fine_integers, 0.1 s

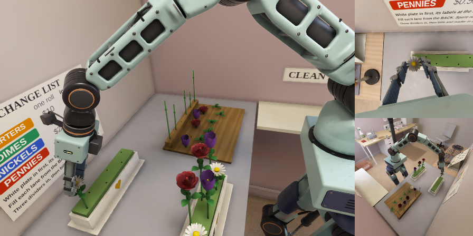R 671 264 189, 36 11 -92, 28 -96 0, 46. Base. Camera 252 527 615, 32 -78 -54, -94 -33 -8
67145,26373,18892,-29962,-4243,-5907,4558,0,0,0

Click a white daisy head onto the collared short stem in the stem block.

67055,26415,17493,-30034,-4280,-5718,2291,-16,-7,0
